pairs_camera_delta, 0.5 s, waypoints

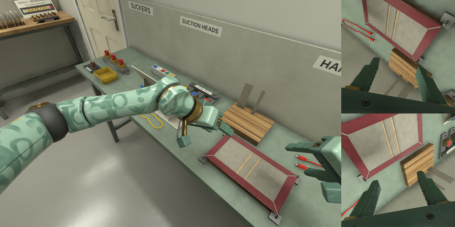R 324 115 406, -10 14 99, -59 -81 6, 65. L 146 51 498, 71 44 55, -58 -7 81, 64. Base. Camera 540, 0 -71 -71

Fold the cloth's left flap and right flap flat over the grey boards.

done
